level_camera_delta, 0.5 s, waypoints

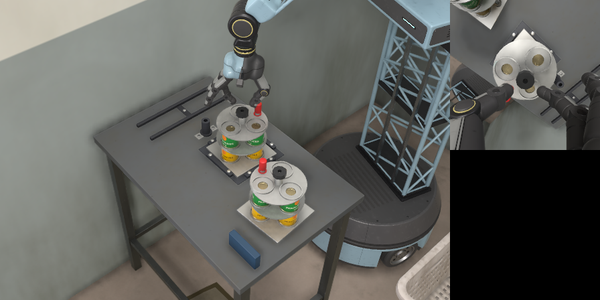R 50 1102 1263, 0 100 1, -98 -1 20, 39, tips 0 -32 176, 30 100 174, 0 30 178, -30 106 171. Base. Camera 1324, 0 72 69, 100 0 0

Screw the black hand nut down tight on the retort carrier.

R537447521500536500507t500497500i500523486m500502500r500517487 B500500500
